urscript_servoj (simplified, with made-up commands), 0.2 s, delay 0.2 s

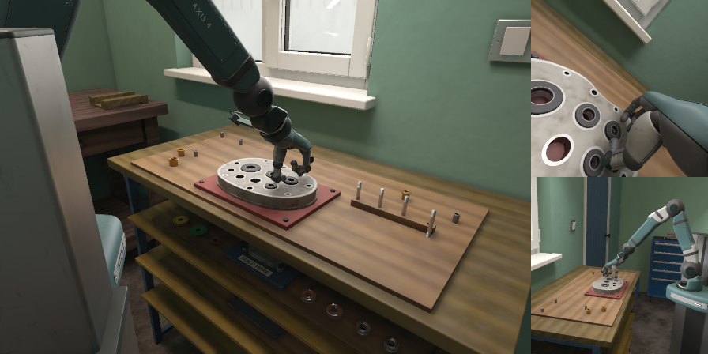R joints 69 15 125 3 0, 254 -453 57, 0 0 -100, 37 -93 0, 21, tips 17 21 107, 17 72 108, 6 43 72. Torso joints 552. Base. Camera -421 -224 385, 88 -22 -41, -24 -97 1
servoj([1.1978, 0.2597, 2.1874, 0.0473, -0.0025])
rq_move(198)
set_thumb([0.017, 0.021, 0.107])
set_index([0.017, 0.072, 0.108])
set_middle([0.006, 0.043, 0.072])
set_torso([0.552])
set_base([0.000, 0.000, 0.0000])

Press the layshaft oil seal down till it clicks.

servoj([1.1997, 0.2526, 2.1825, 0.0595, 0.0029])
set_thumb([0.016, 0.021, 0.107])
set_middle([0.006, 0.043, 0.074])
set_base([0.000, 0.000, -0.0004])
